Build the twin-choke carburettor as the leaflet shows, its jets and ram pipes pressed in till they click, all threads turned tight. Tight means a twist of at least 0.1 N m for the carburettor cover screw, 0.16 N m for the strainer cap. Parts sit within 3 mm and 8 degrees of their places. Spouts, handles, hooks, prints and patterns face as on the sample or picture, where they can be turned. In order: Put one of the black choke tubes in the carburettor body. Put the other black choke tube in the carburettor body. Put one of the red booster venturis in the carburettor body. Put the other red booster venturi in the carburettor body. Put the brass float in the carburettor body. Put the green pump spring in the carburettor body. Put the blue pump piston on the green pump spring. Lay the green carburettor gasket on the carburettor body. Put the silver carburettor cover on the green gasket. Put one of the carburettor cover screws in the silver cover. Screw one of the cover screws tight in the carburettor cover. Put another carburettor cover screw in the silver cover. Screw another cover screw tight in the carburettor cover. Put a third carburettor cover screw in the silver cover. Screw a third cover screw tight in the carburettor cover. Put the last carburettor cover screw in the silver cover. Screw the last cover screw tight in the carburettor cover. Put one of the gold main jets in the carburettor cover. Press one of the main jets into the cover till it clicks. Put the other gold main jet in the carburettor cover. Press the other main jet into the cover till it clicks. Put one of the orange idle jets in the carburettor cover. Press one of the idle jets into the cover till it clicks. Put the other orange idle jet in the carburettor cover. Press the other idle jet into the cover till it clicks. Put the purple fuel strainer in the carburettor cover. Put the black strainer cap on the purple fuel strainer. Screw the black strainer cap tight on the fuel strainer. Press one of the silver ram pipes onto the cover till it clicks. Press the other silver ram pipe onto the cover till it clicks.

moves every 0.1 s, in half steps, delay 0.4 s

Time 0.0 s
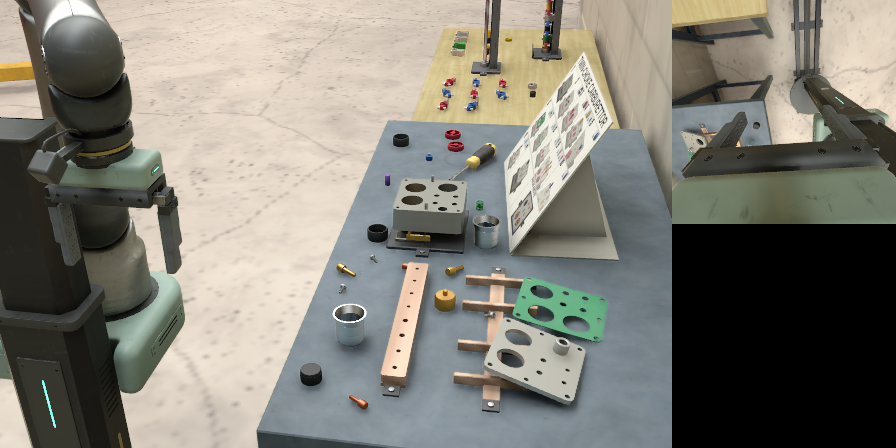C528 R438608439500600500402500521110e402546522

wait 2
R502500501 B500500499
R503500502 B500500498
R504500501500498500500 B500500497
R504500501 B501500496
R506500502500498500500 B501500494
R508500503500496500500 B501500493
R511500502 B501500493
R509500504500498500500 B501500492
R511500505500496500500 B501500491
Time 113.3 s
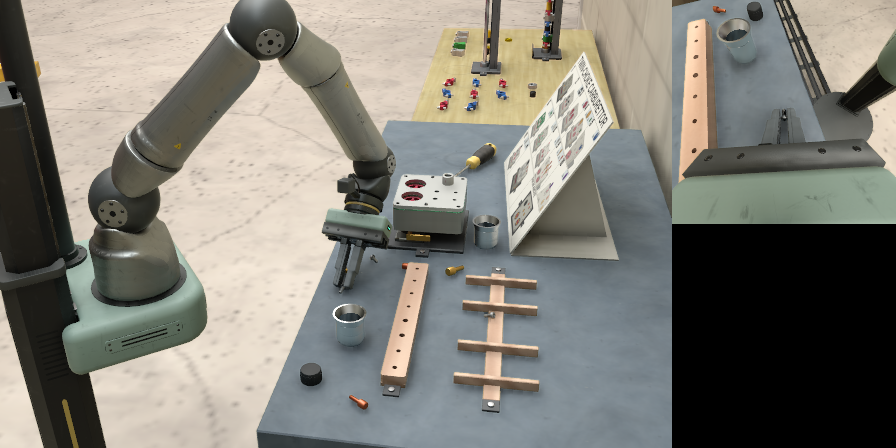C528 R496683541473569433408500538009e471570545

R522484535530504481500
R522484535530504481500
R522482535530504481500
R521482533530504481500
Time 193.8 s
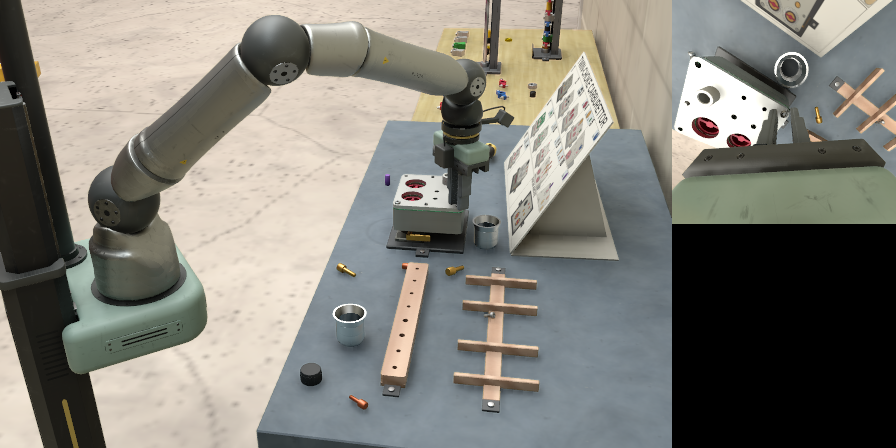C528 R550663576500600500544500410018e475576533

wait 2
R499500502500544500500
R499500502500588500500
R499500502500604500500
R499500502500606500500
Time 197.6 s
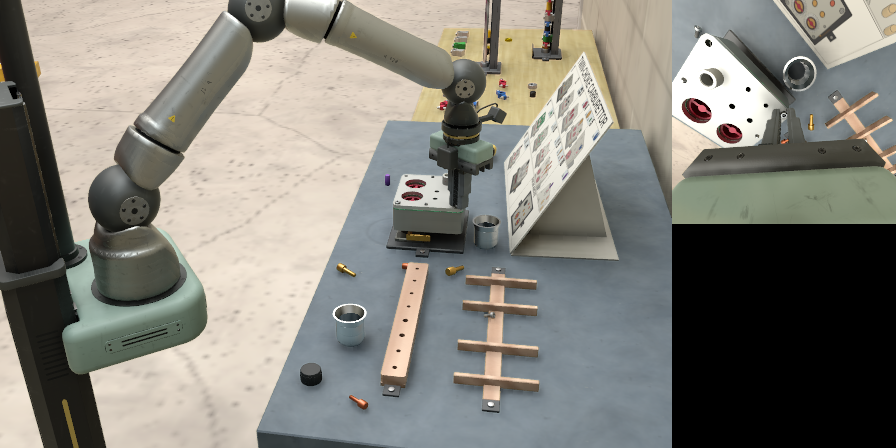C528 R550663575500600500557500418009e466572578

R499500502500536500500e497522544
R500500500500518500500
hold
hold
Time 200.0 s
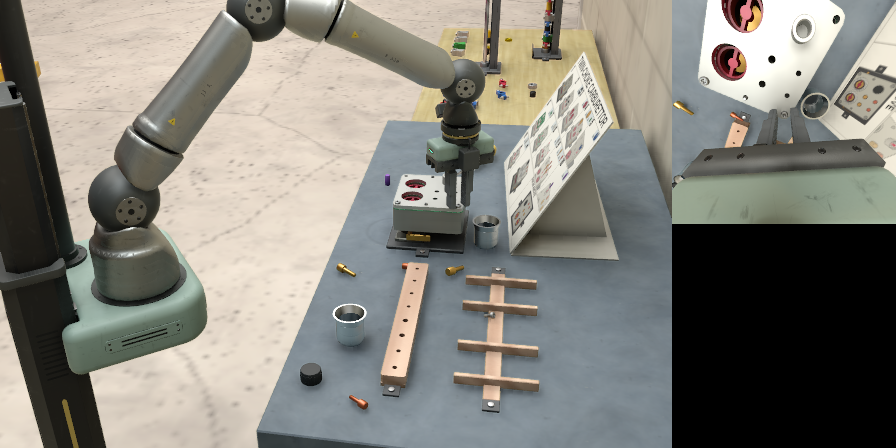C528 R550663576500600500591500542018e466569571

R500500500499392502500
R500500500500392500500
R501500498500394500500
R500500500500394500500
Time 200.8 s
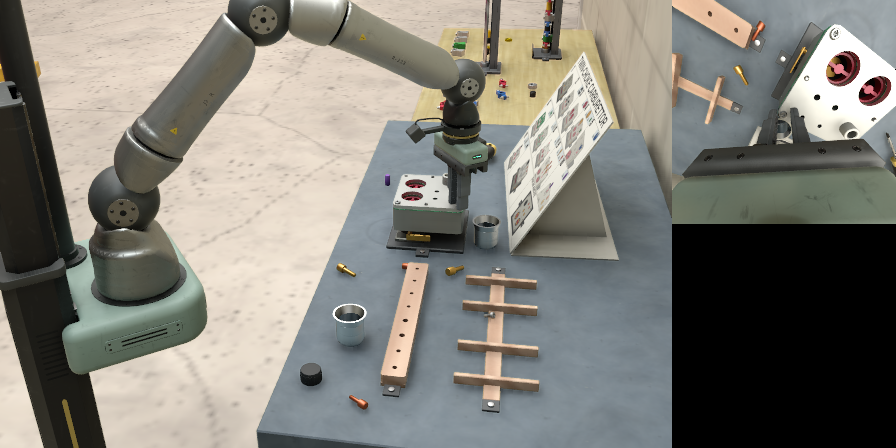C528 R550663576500600500452500588018e468568559

R500500500500392500500
R500500500500392500500
R500500500500394500500
R500500500500394500500
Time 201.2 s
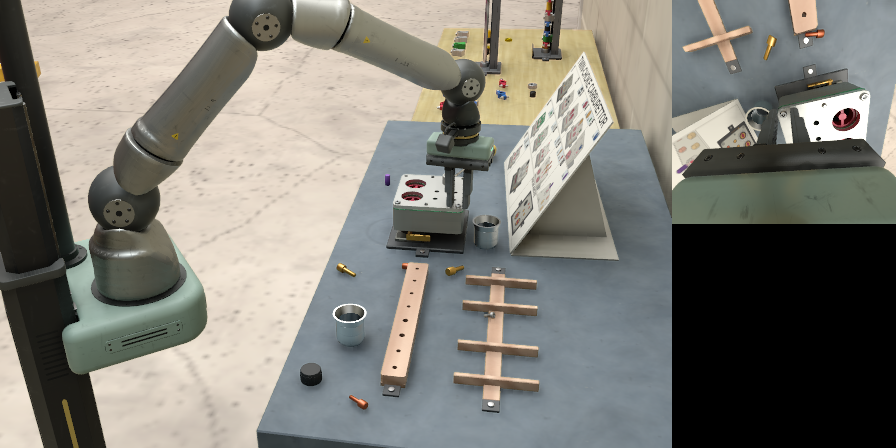C528 R550663576500600500406500535018e470569554

R500500500500394500500
R500500500500394500500
R500500500500392500500
R500500500500394500500
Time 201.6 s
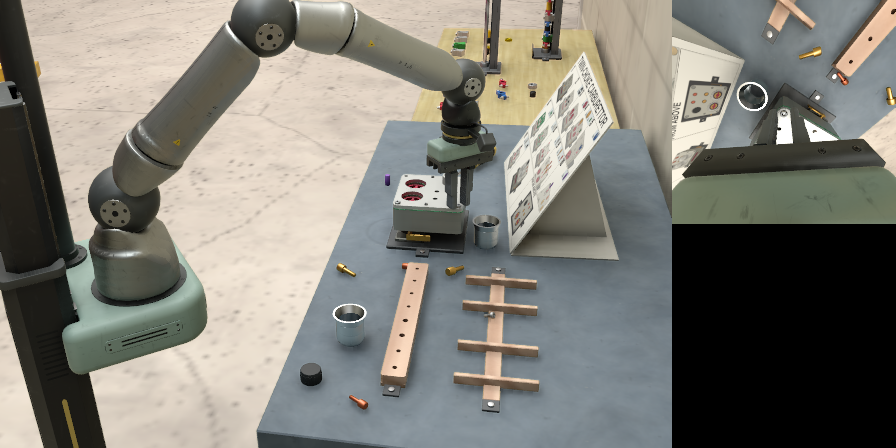C528 R550663576500600500415500447018e471570548

R500500500500408500500
R500500500500434500500
R500502500500462500500
R500502500500484500500
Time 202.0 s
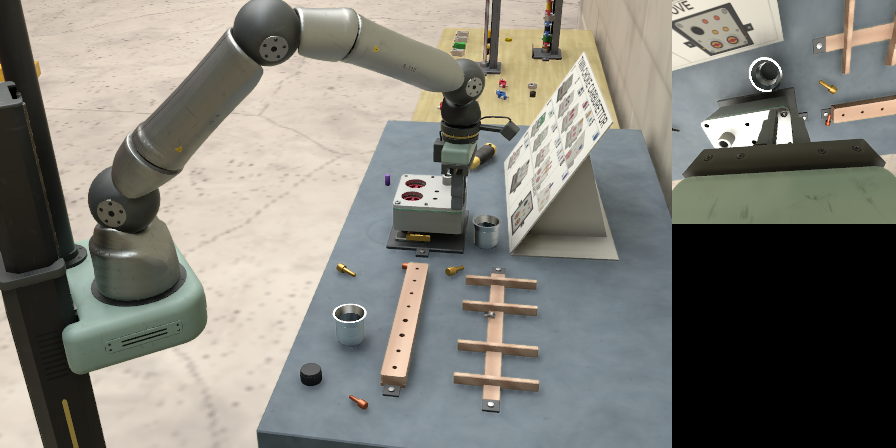C528 R550663576500600500481500402018e472571542

hold
hold
R500498500500502500482
hold
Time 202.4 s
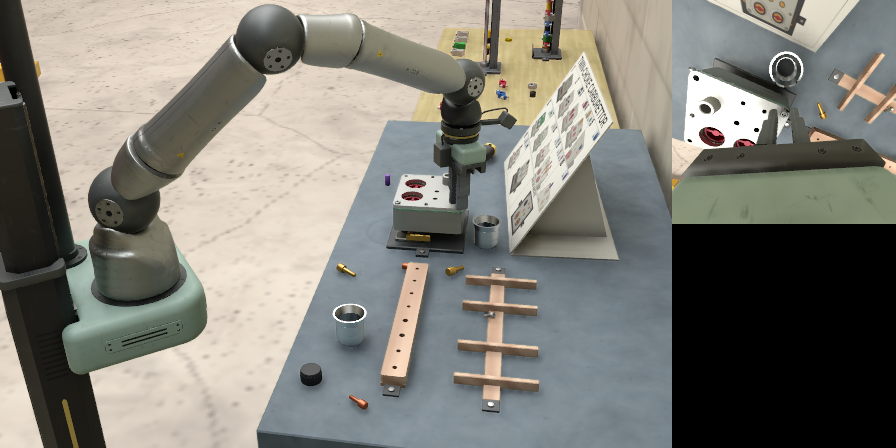C528 R550663575501600500533500406018e474573538

hold
hold
hold
hold
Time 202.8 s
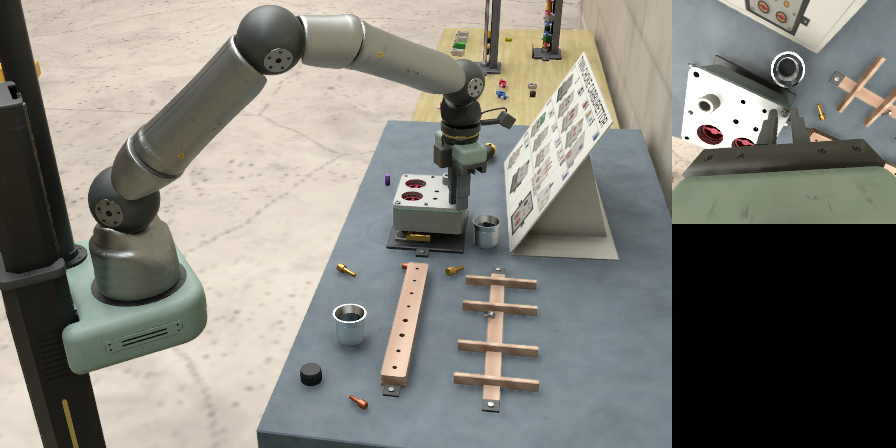C528 R550663575501600500534500406009e474573537

R499500502500544500500
R499500502500588500500
R499500502500602500500
R500500500502604501500
R502500501500604500500
R500500500500604500500
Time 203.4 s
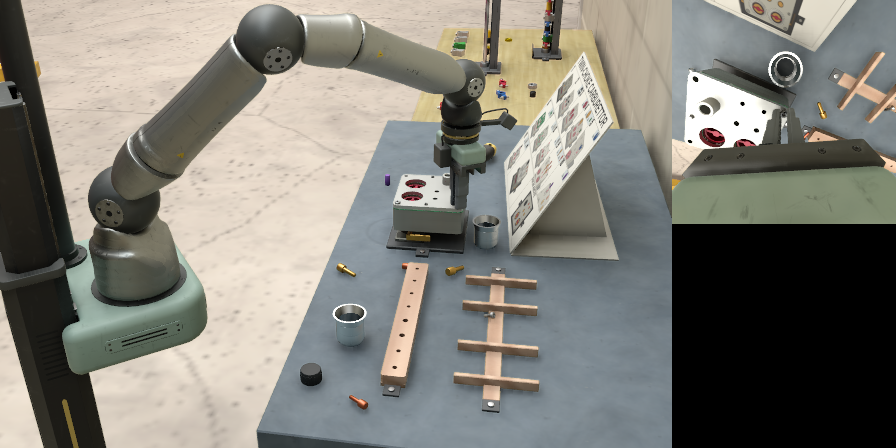C528 R550663575500600500521500402008e473573538

R500500500500604500500
R500500500500604500500
R500500500499606502500
R500500500500604500500
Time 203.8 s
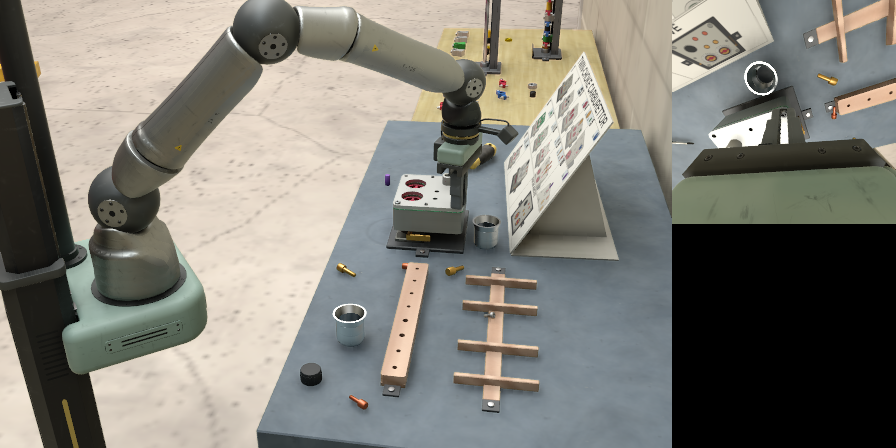C528 R550663576500600500446500416009e472571544

R499500497500604500500
R498500499500604500500
R498500499499604502500
R500500500499604502500
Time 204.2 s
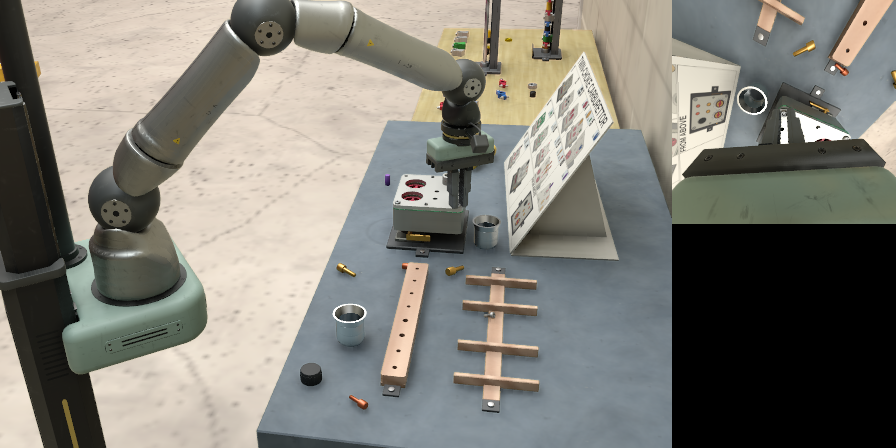C528 R550663576500600500402500479008e470569551

R499500502500604500500
R499500502500604500500
R497500501500604500500
R499500502500604500500
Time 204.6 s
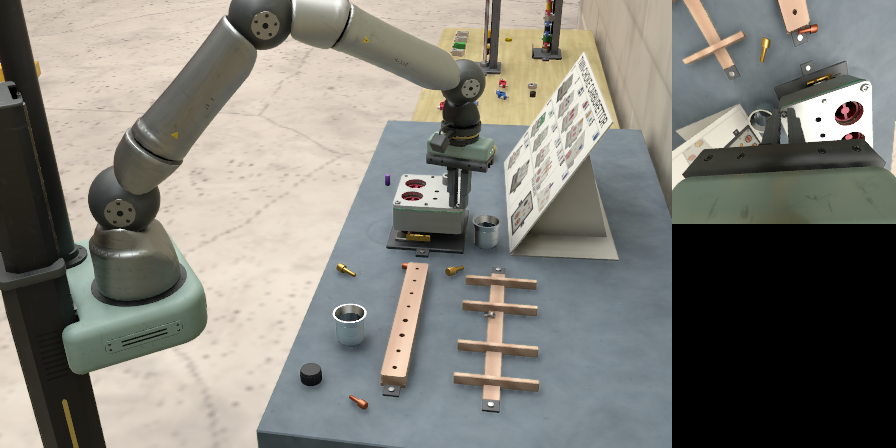C528 R550663575500600500416500554009e469569556

R499500502500602500500
R502500501500604500500
R500500500500604500500
R500500500500604500500
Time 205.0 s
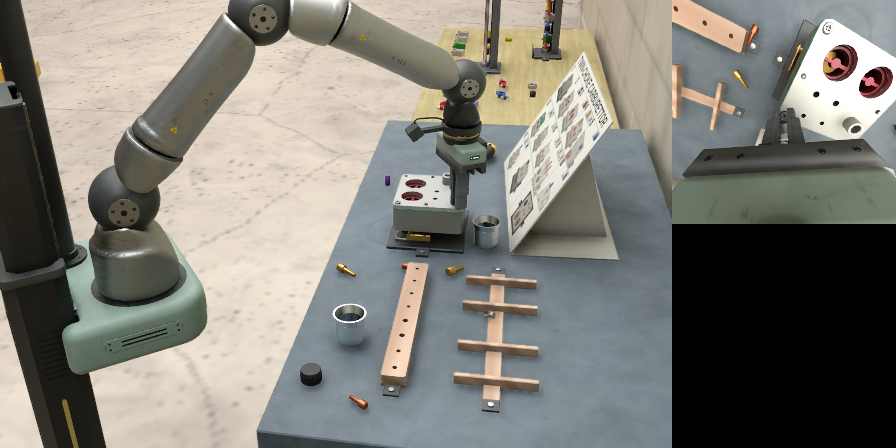C528 R550663575500600500479500598008e468568562

R500500500500604500500
R500500500500604500500
R500500500500604500500
R500500500500604500500
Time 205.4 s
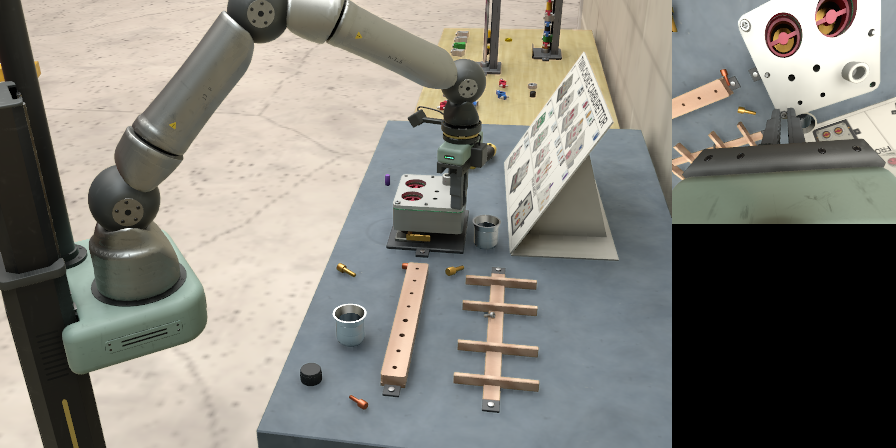C528 R550663576500600500554500584009e467569568

R500500500500604500500
R498500499500604500500
R498500499499604502500
R498500499499604502500
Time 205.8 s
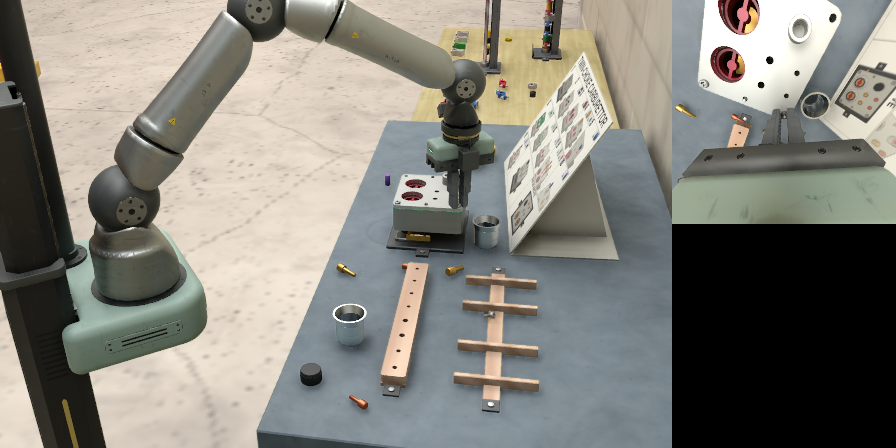C528 R550663576500600500598500520008e466570573

R499500502500604500500
R499500502500604500500
R499500502500604500500
R500500500500596500500e498518535
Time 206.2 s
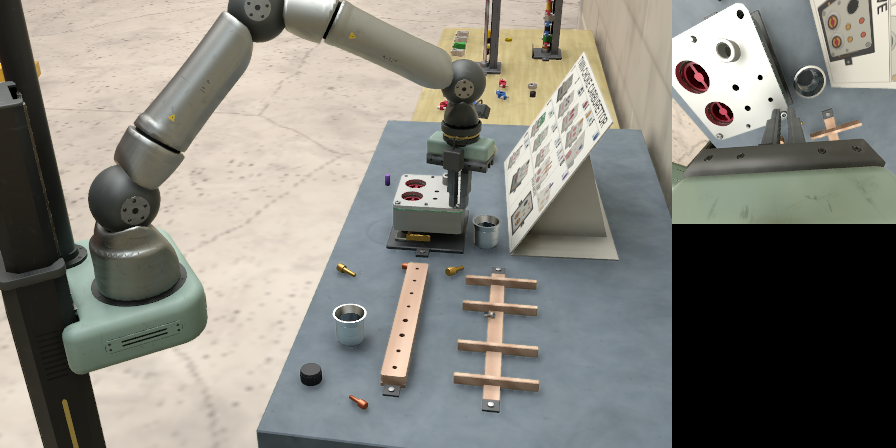C528 R550663575500600500583500445009e466572579

R500500500500560500500
hold
R500500500500504500500
hold
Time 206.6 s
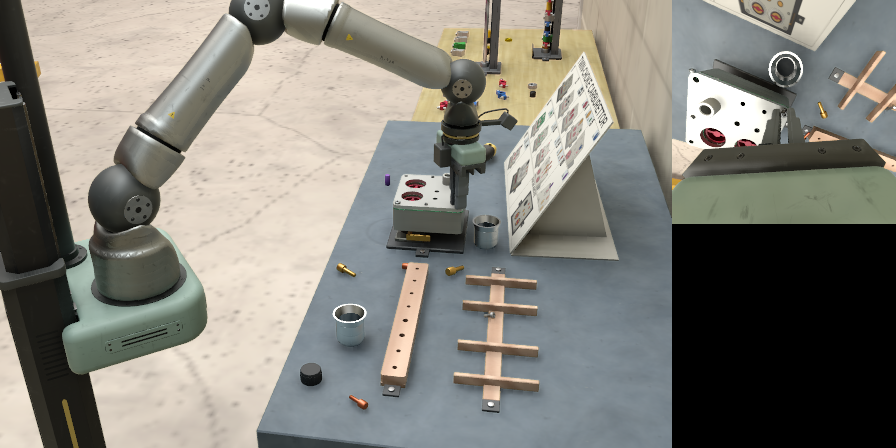C528 R550663576500600500520500402008e465575586

R500500500500502500510
hold
hold
hold
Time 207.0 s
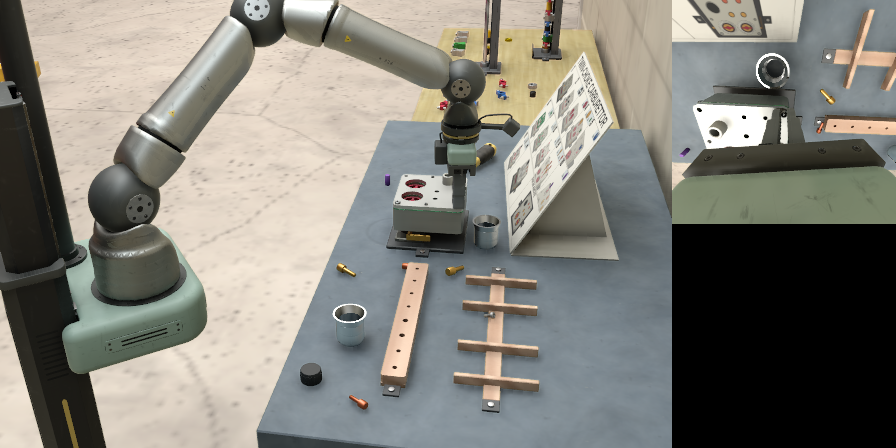C528 R550663576500600500493500400008e465576589

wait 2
R500490500
R500482500500492500500
R500486500500454500500
R500496500500412500500
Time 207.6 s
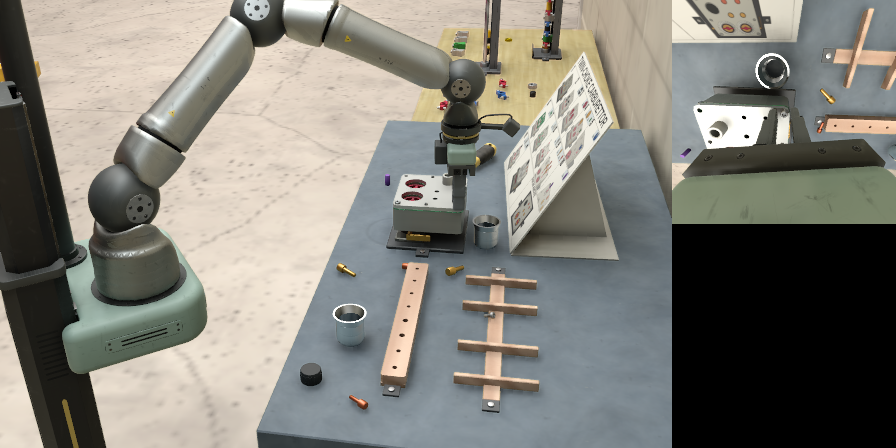C528 R550663576500600500493500400018e465576589

R500498500500394500500
R500500500500392500500
R500500500500394500500
R500500500500392500500
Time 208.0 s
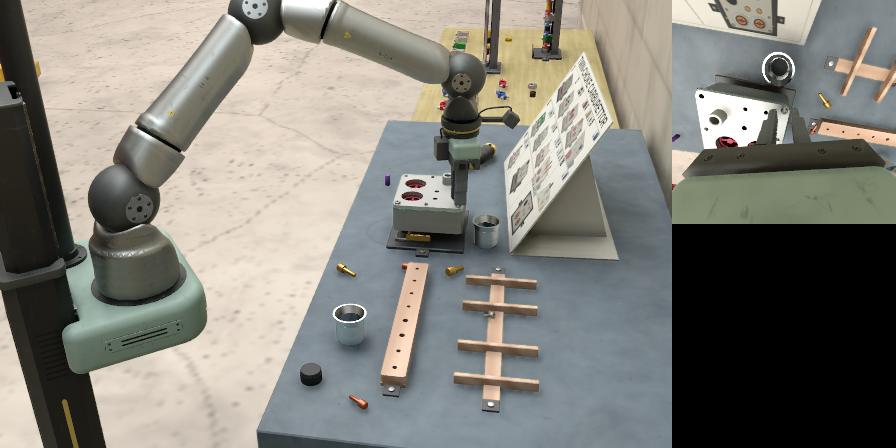C528 R550660576500600500517500401018e464575587

R500500500500392500500
R500500500500392500500
R500500500500392500500
R500498500500392500500
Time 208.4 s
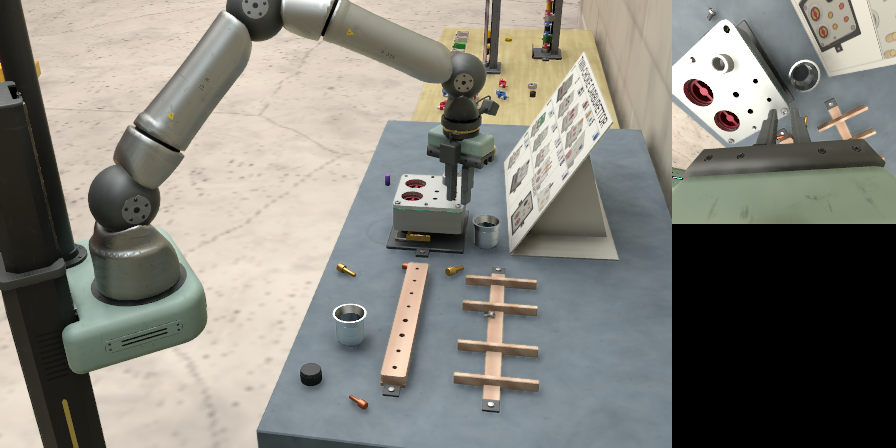C528 R550660576500600500584500445018e465572581

R500500500500392500500
R500500500500392500500
R500500500500392500500
R498500499500392500500
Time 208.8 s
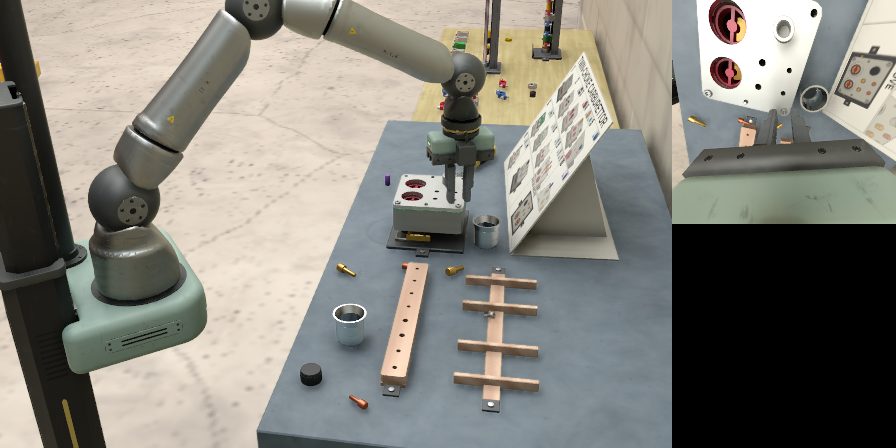C528 R550660576500600500597500525018e465570574

R498500499499392502500
R500500500499392502500
R502500501500392500500
R500500500500394500500
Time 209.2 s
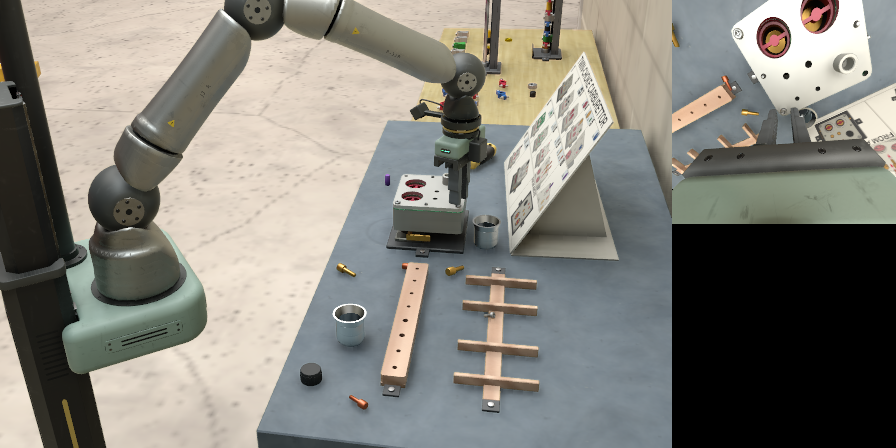C528 R550660576501600500547500588018e466568568

R500500500500392500500
R500500500500392500500
R500500500500392500500
R501500498500398500500
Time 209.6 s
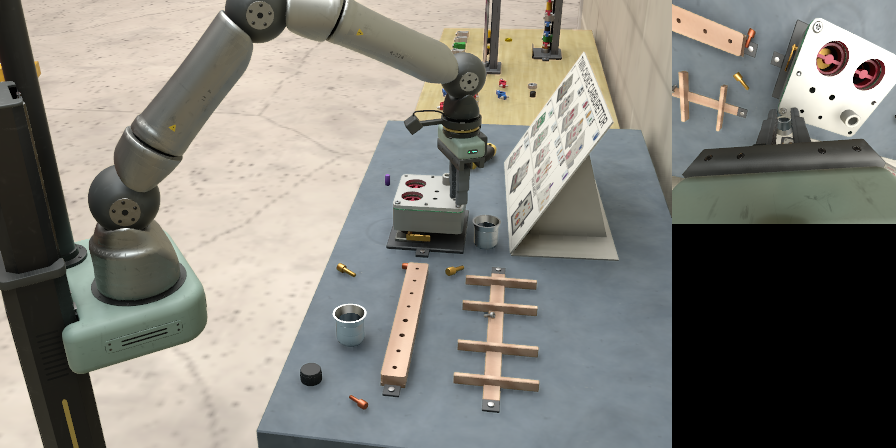C528 R550660576500600500467500594018e467568562

R502504489500432500500
R502506479500468500500
R505508465500478500500
R508510450498472499500
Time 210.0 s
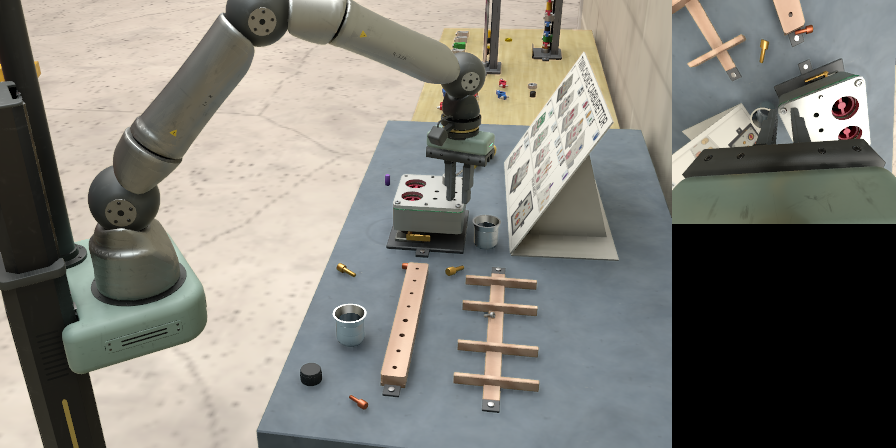C528 R550660576500600500408500540018e468568557

R508514442498468499500
R508514442498468499500
R509512441499466497500
R510512442499466497500
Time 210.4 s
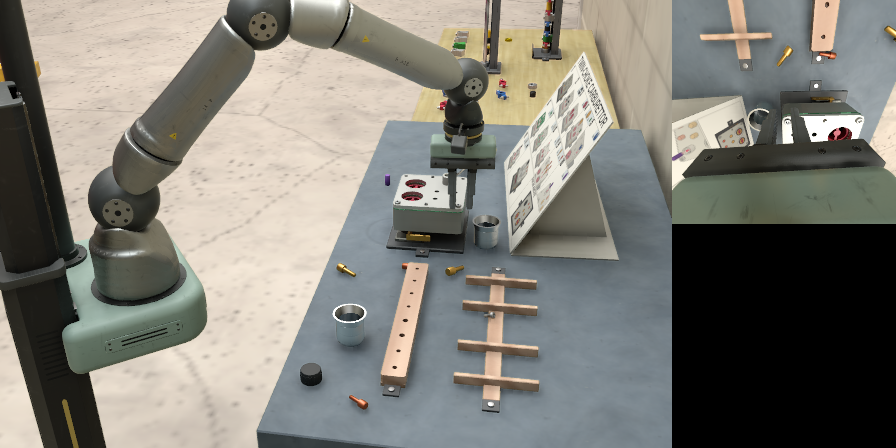C528 R551661569501600500401501511018e469568552

R508512442498466499500
R508514442496466499500
R509514441497468498500
R510514442498468499500
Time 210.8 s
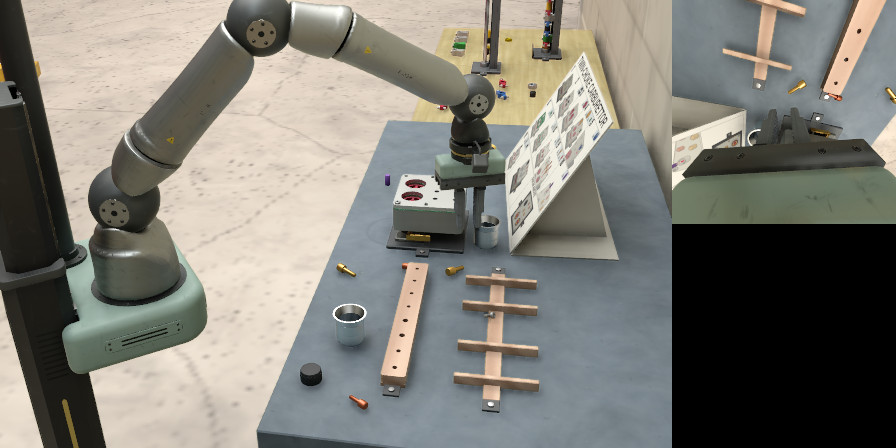C528 R552664556502600499401502485018e470568545

R508512442498466499500
R508512442497466498500
R509514441497466498500
R510514442497466501500
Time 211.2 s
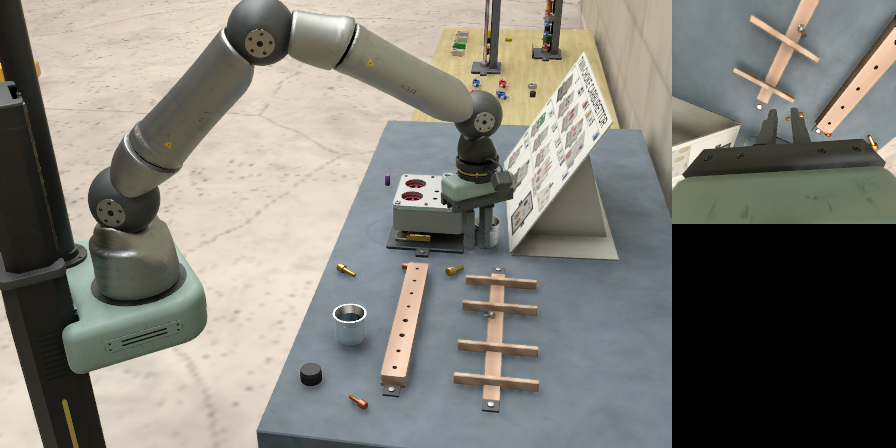C528 R554667543504600498408502460018e470570539

R509514441497466501500
R508512442497468498500
R507514444497468498500
R508514450497470501500
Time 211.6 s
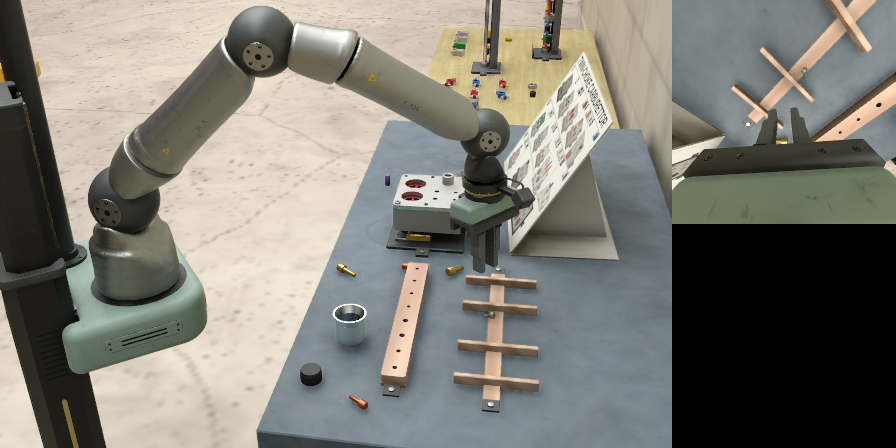C528 R556670531505600497422502438018e471572531

R505518467497482501500
R502522487498492499500
R499514497
R501506498
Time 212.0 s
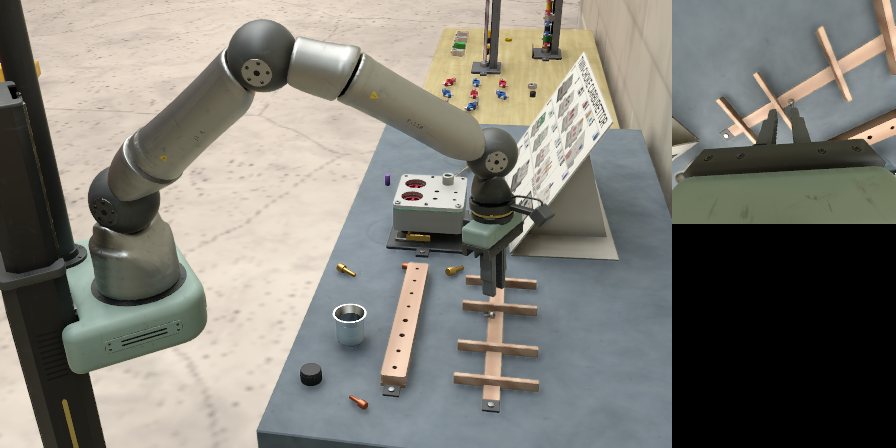C528 R557673518506600496440500420018e472575524

hold
hold
R500510500502502501500
R500522500
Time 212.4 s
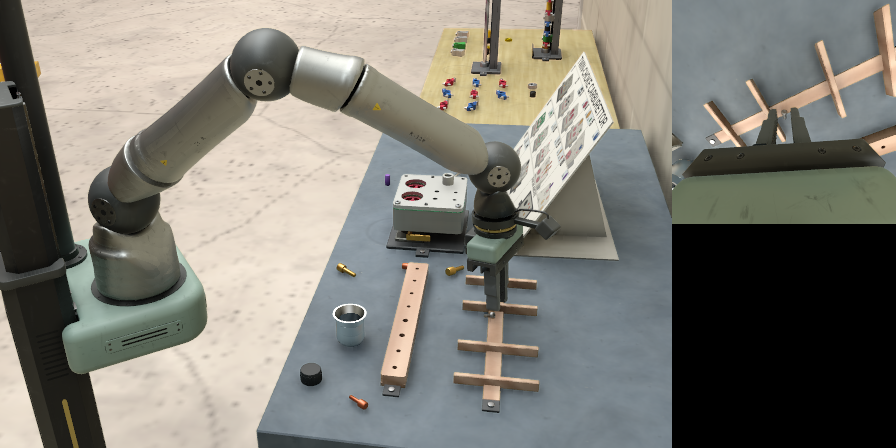C528 R558677515507600496445500416018e473577521

R498524499500502500500
R500518500
R500514500
R500514500
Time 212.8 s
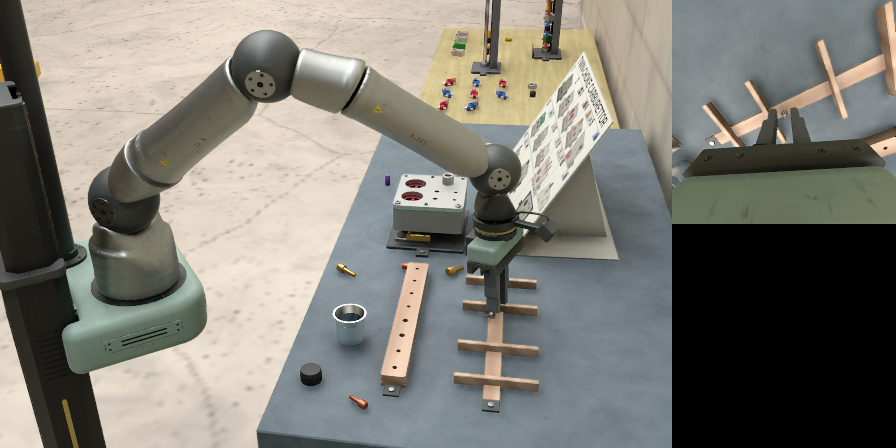C528 R558678515506600496445500417018e474578520

hold
hold
R500500500500500500481
hold
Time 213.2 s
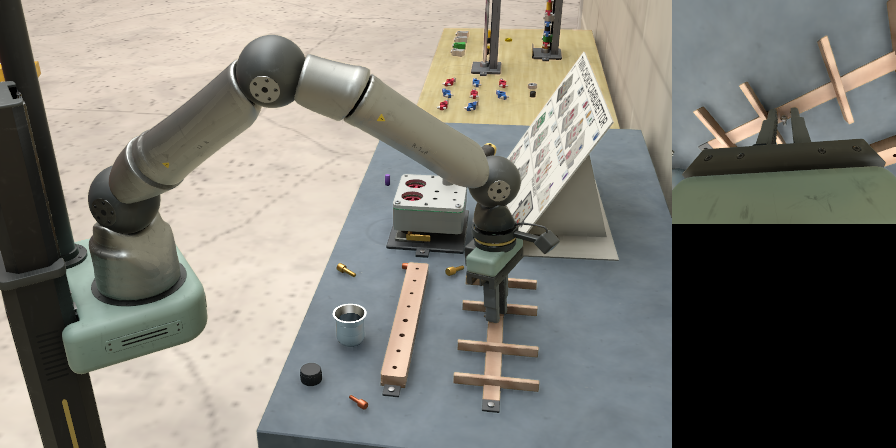C528 R558682515506600496444500417018e475580520

hold
hold
hold
hold
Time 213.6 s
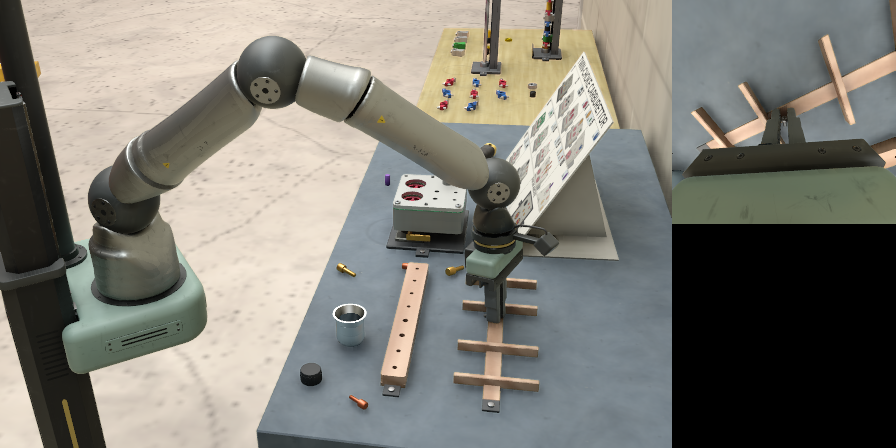C528 R558683515506600496444500417009e475580520

R500486500
R500470500497502498500
R502446501491504492500
R503432509485504487500
R501440537481506482500
R501458570479506478500
R500470589479506478500
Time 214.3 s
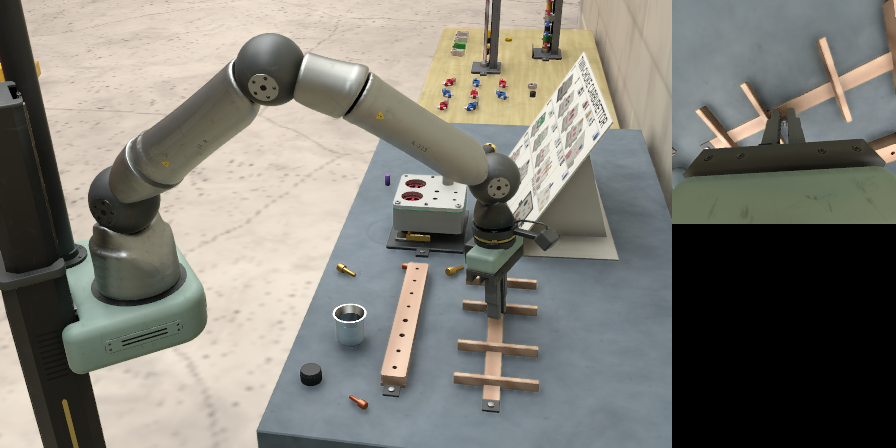C528 R558680515507600495443500418009e474578521

R498476593479506481500
R496480594479508481500
R497480597479508478500
R499480598480506477500
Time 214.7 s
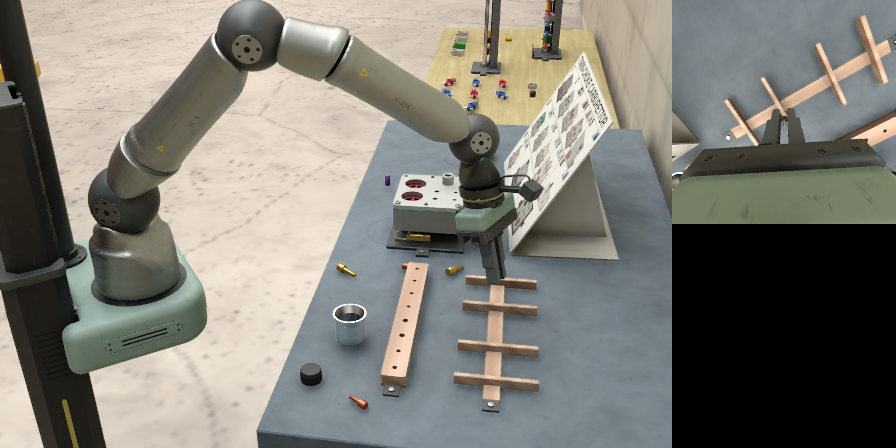C528 R558668523520596481440496420009e467568533

R498480595481506478500
R496480594481506478500
R498478595481506478500
R497478597481506478500
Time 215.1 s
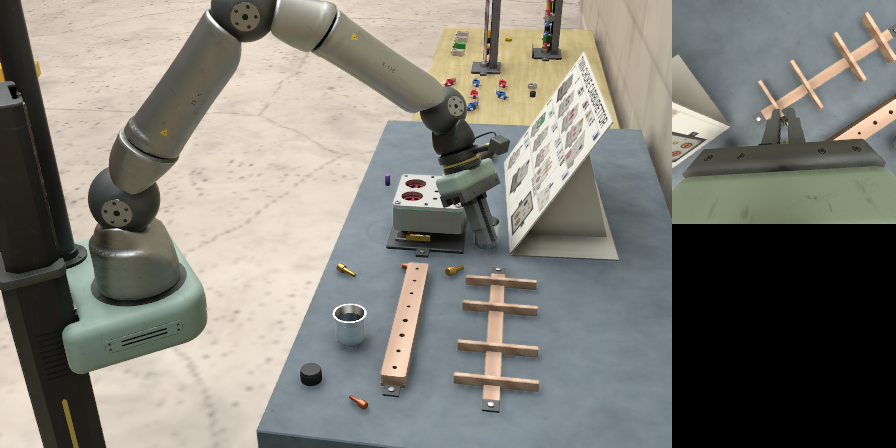C528 R558663544532588465435493424009e463563552

R497478597481504478500
R497478597480504477500
R497478597480504477500
R497478597482504476500
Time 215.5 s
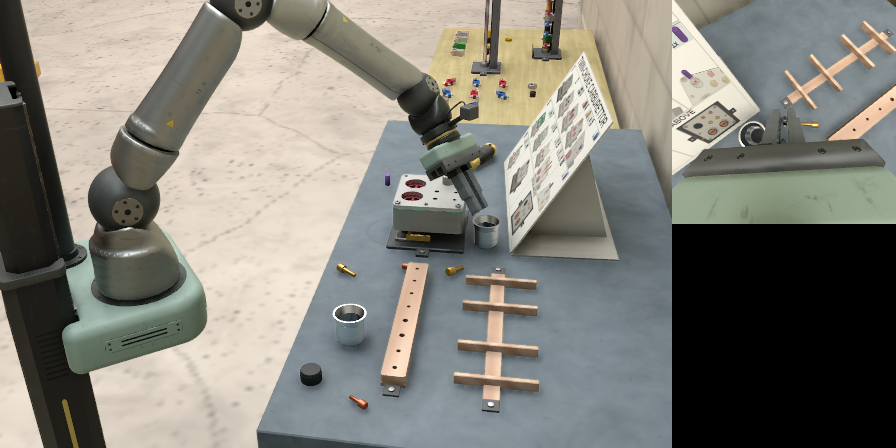C528 R558658565545575451431494428009e461564569

R498482593482504476500
R498500574481504478500
R498520549485502480500
R499528523492500487500
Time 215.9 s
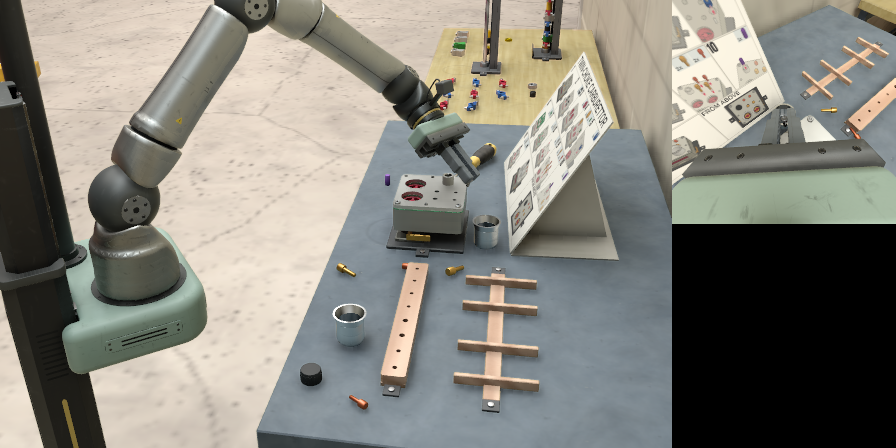C528 R558653587554558439428496431009e460570585

R500528507
R501518498
hold
R500500500
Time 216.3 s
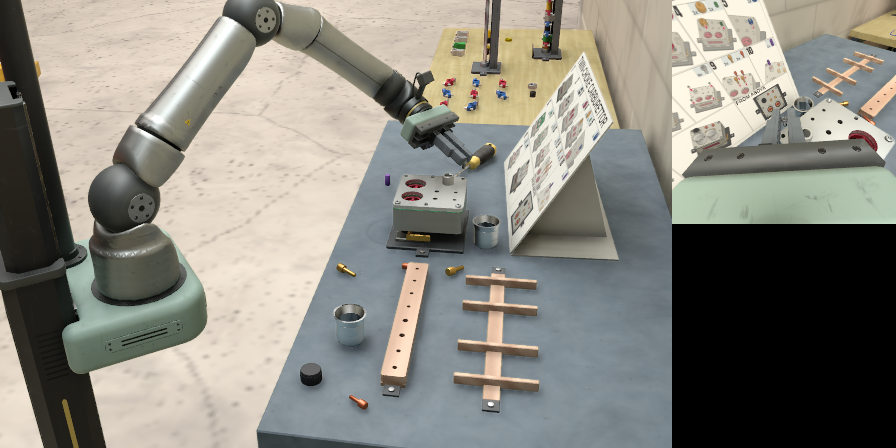C528 R557653603561540431425499433009e460580599

hold
hold
R500502500499500502500
R500506500
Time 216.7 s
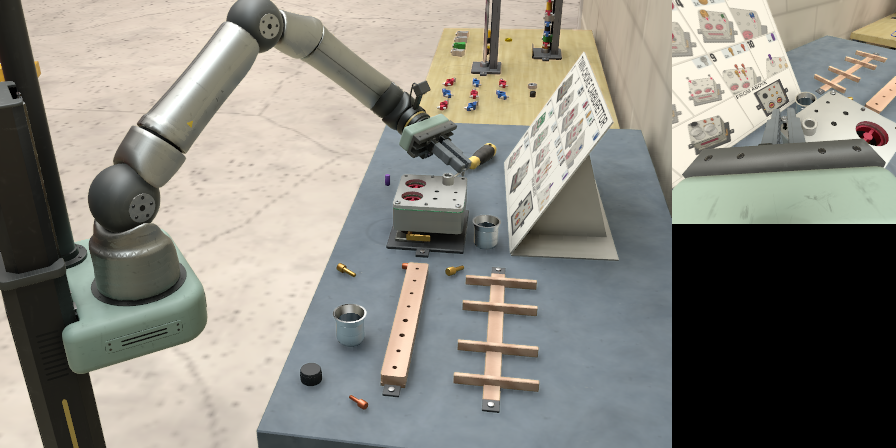C528 R557656604562538431426500433009e461583601

R500510500497500501500
R500510500
R499510502
R500508500
R500508500
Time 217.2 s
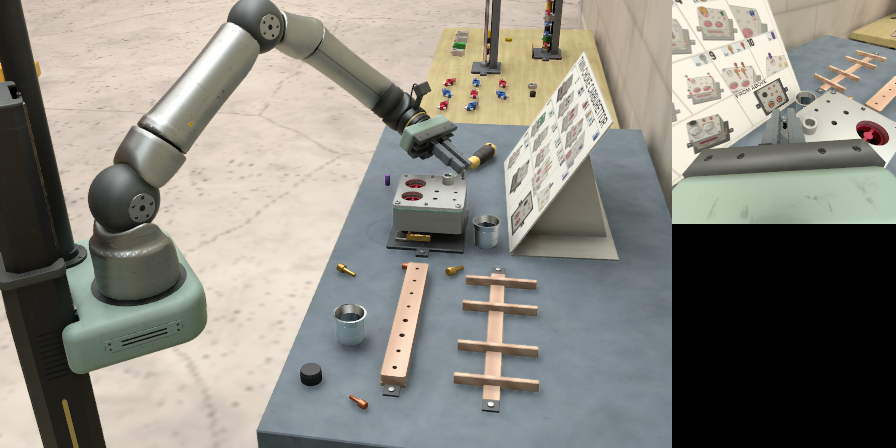C528 R557657604561538431425499433009e461583601

R500508500
hold
R500502500
hold
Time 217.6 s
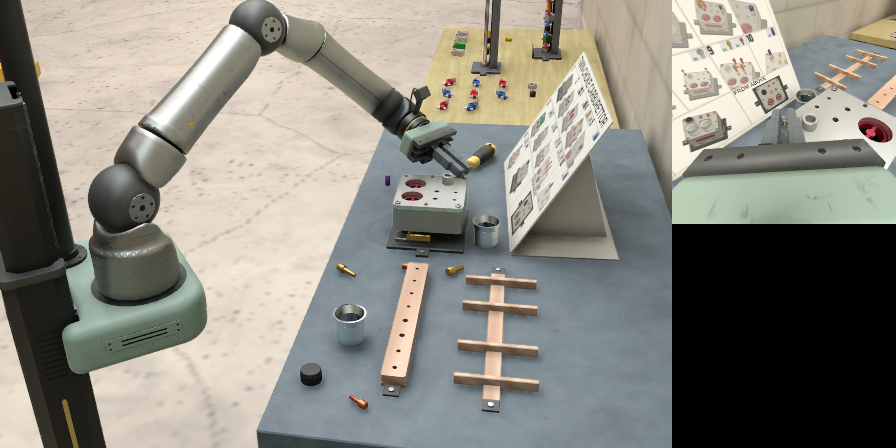C528 R557659604561537430426498433009e462584602

hold
R500498500500500500510
R500498500500500500509
hold
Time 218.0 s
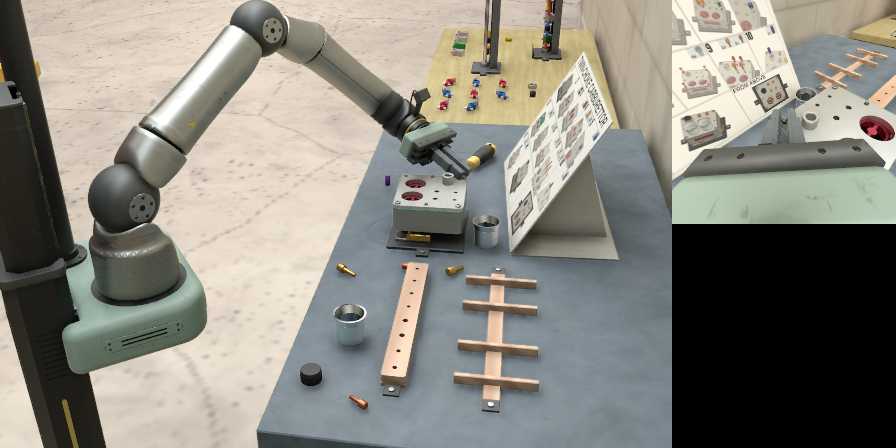C528 R557660604561537431426498433009e462585602

hold
hold
hold
R500502500510500510500
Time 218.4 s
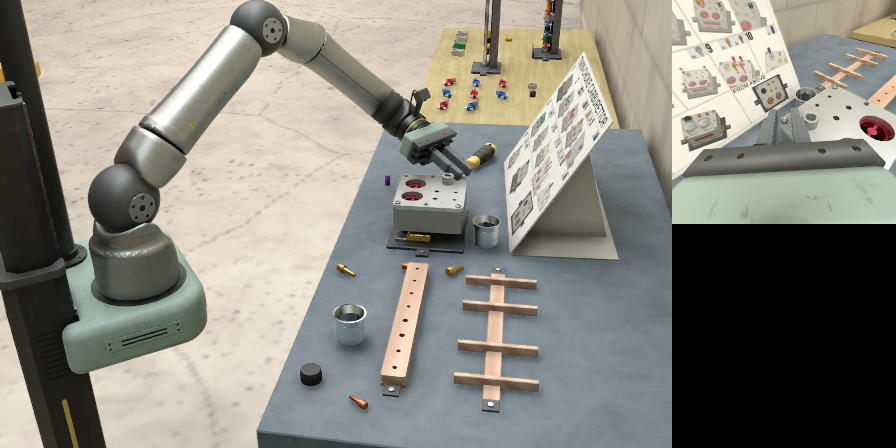C528 R557660604561537431426498433018e462585602

R500502500523500520500
R498498499526502522500
R499502502525500524500
R499504502525500524500
R500502500526500522500
R499502502528500524500
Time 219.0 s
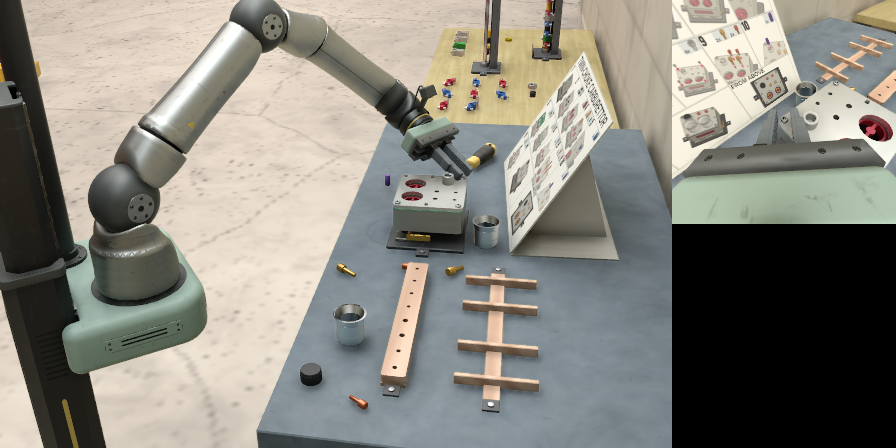C528 R557660604557550435425499433018e463582599

R499502502526500525500
R499502502525500524500
R499502502526500522500
R498502499526500522500
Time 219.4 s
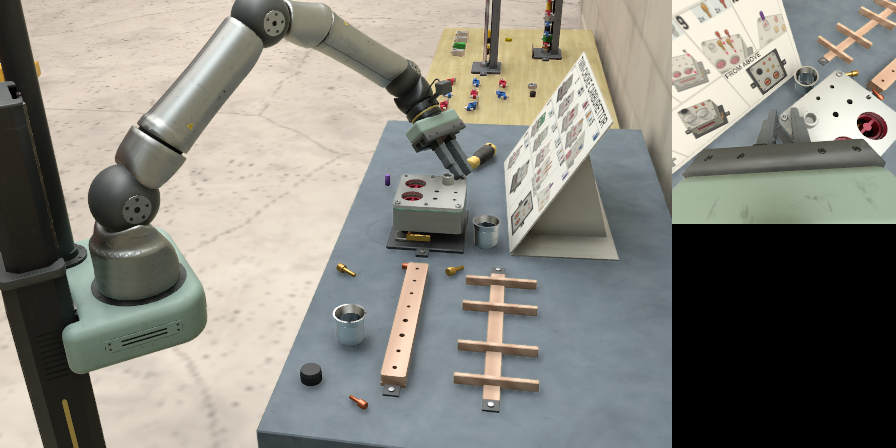C528 R557661605547571447426499433018e465577590

R500502500526500522500
R499504502525500524500
R499504502525500524500
R499504502526500522500
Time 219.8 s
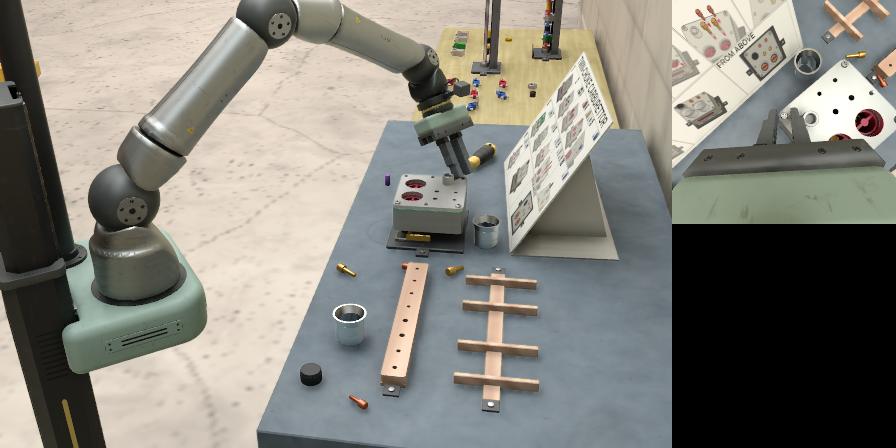C528 R557661605533587463426499433018e468575581

R500502500526500522500
R500502500525500524500
R500502500523494523500
R499502502514464515500
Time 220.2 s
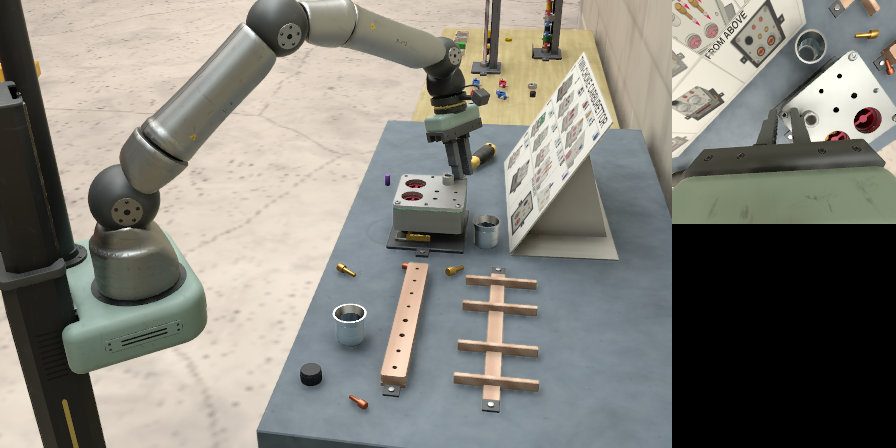C528 R556662605517597481426499433018e473576572

R500500500504432505500
R500500500500418500500
R500500500500416500500
R498500499500416500500
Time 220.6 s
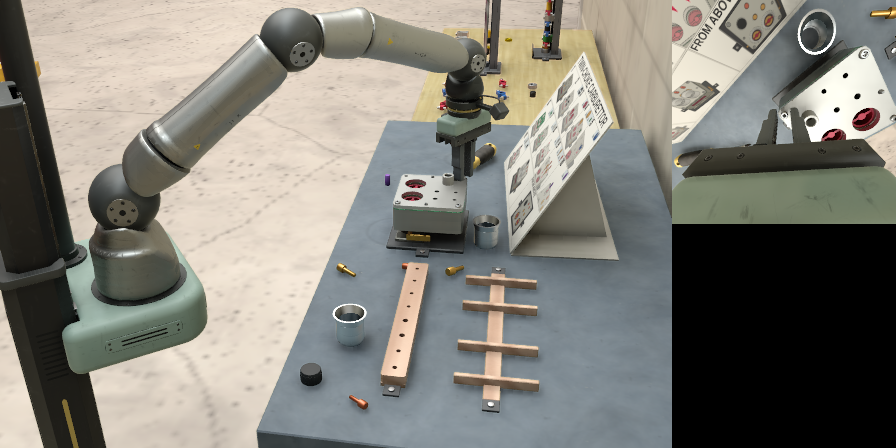C528 R557662605501600499430500429018e479580564

R500502500500416500500
R500502500500416500500
R500500500500418500500
R500500500500434500500e514516476
